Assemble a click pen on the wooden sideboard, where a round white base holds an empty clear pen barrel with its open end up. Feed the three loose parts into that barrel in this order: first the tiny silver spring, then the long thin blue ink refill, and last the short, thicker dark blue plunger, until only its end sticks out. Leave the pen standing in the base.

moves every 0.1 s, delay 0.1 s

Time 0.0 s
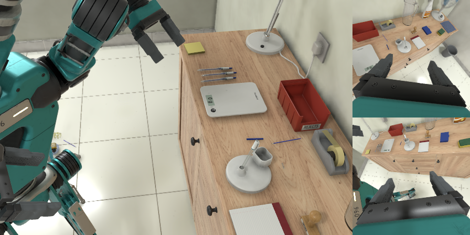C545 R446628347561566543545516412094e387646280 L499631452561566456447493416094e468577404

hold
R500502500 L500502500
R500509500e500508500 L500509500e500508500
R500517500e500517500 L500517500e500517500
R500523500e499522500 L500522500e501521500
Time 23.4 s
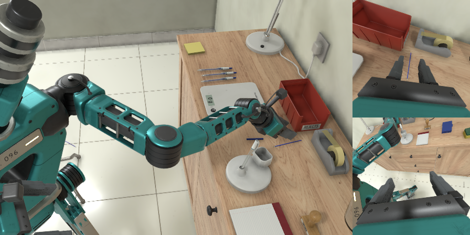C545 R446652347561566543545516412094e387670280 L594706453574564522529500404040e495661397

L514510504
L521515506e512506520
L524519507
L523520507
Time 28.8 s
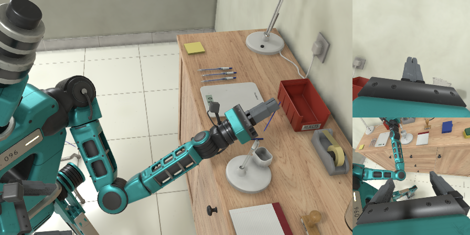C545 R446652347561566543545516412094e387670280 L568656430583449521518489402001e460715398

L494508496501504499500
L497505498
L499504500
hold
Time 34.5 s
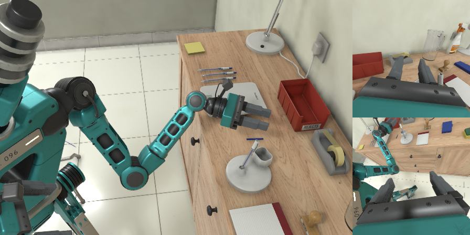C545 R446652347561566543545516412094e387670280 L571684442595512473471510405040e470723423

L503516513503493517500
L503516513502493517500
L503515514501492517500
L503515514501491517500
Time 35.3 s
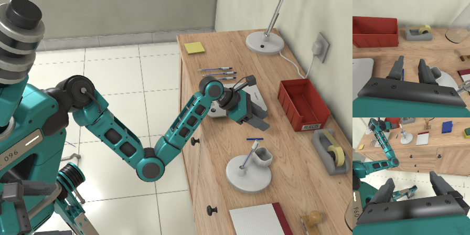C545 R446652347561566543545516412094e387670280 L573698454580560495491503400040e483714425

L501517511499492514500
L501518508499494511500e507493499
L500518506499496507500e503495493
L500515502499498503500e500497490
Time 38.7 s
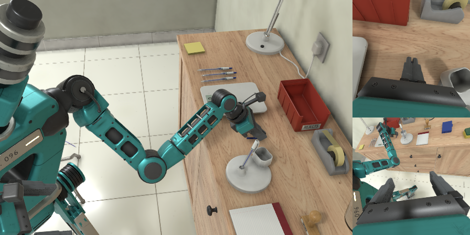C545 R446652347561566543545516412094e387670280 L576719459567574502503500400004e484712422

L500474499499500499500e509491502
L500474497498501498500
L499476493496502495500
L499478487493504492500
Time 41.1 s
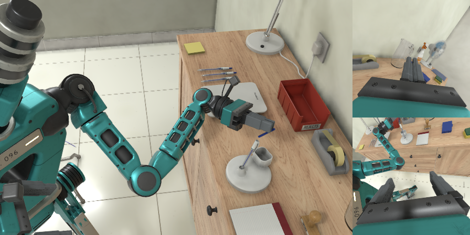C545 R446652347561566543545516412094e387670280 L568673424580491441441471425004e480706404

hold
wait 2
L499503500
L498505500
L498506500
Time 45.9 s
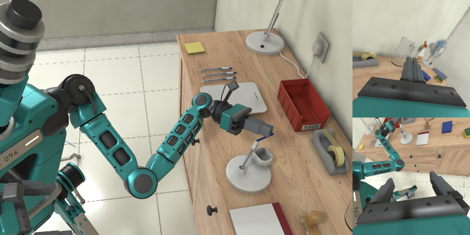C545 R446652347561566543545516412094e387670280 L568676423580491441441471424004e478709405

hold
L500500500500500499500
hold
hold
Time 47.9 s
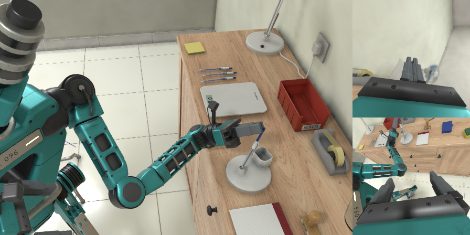C545 R446652347561566543545516412094e387670280 L562676428574444464442471424004e469708396

L499503499
L498505499
L498506499
L499505499
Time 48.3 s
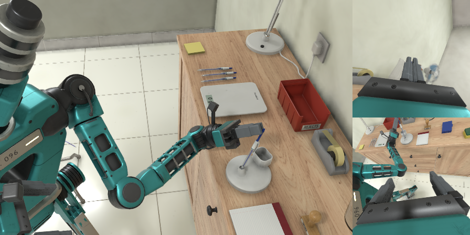C545 R446652347561566543545516412094e387670280 L562677428574444464442471424004e468708396

L499503500500500500516
hold
L500500500
hold
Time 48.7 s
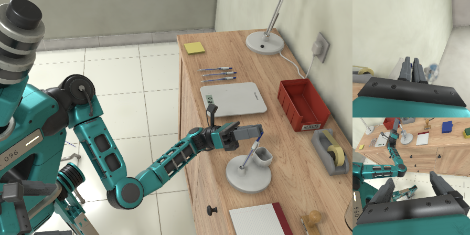C545 R446652347561566543545516412094e387670280 L561679427574443464442471424010e468709396

hold
hold
L501498500
L501496501
L501496501501500500500
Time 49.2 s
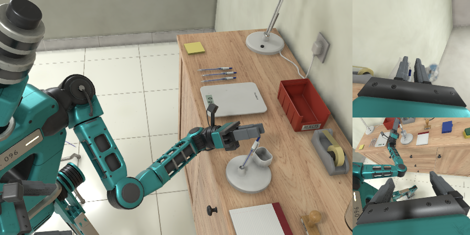C545 R446652347561566543545516412094e387670280 L562678427574443464441471424020e468709396

L502497500502501502480
L502499499504502506500
L502500498507503509500
L503501497509505512500
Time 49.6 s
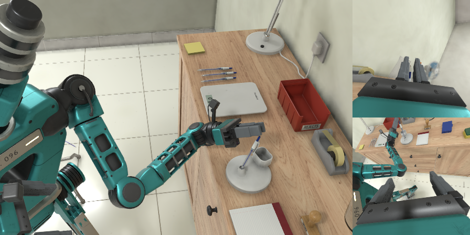C545 R446652347561566543545516412094e387670280 L562677427577450460442471424011e469709396

L503502497510505513500
L503502497511505514500e509501510
L502502497511506514500
L502502497511505514500
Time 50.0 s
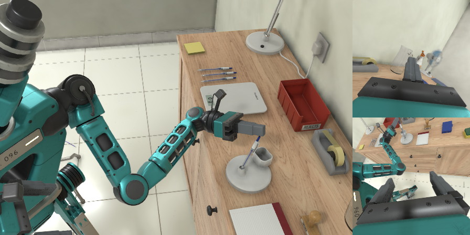C545 R446652347561566543545516412094e387670280 L564678426581473448441471424000e471711400

L502503498511505514500
L502502498510505513500
L502502498510505513500
L501502498509505511500
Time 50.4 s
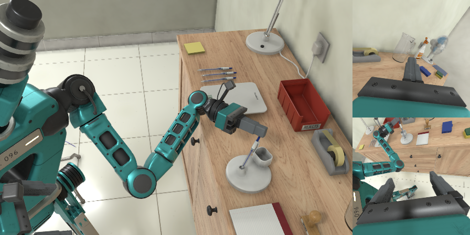C545 R446652347561566543545516412094e387670280 L565679425579499439442471424000e477711407

L500502499507504509500
L500502499504502506500
L500501499502501503500
L499502499
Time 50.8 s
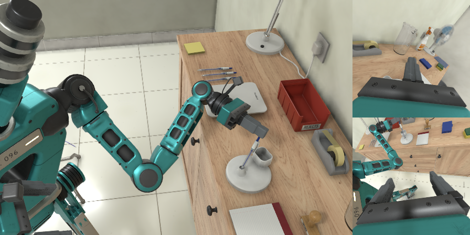C545 R446652347561566543545516412094e387670280 L565680424576514436442471424000e481709411

L499503500
L499504500
L499504499
L499505499
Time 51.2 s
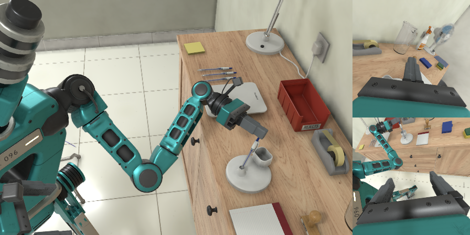C545 R446652347561566543545516412094e387670280 L564680424576514436442471424000e481710412

hold
hold
hold
hold
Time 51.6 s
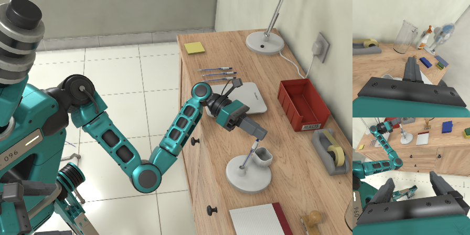C545 R446652347561566543545516412094e387670280 L564681424576514436442471424000e480710411

L501498500
L502495501
L503490502
L502486503500500500540
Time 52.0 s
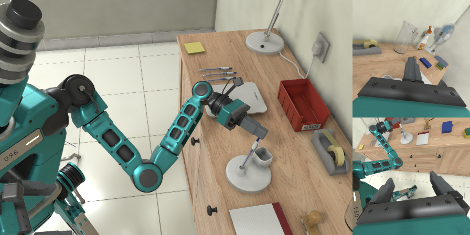C545 R446652347561566543545516412094e387670280 L565680424576514436442471424000e481710412

L498486506
L491487510
L483488516
L478488520
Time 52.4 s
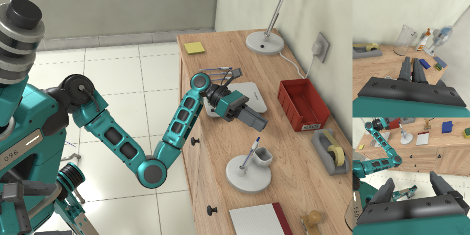C545 R446652347561566543545516412094e387670280 L562674428576515436442471424016e484708413

L478490519
L482492515
L488494509
L494497505
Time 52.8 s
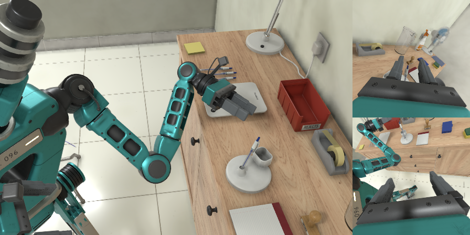C545 R446652347561566543545516412094e387670280 L554670435576514436442471424040e487707417

hold
L500500500
hold
hold
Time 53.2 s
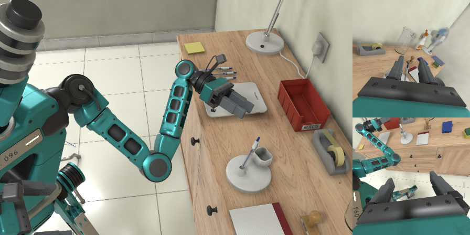C545 R446652347561566543545516412094e387670280 L553669436576514436442471424040e487707418

hold
hold
hold
hold
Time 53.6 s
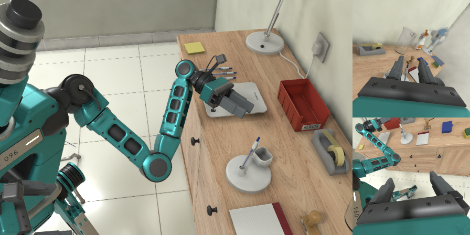C545 R446652347561566543545516412094e387670280 L553669436576514436442471424040e487707418

hold
hold
hold
hold
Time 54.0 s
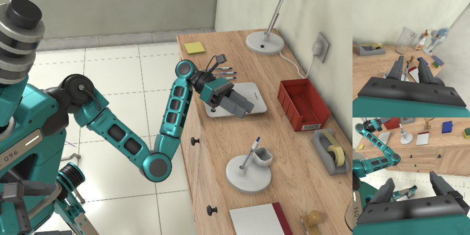C545 R446652347561566543545516412094e387670280 L553669436576514436442471424040e487707418

done
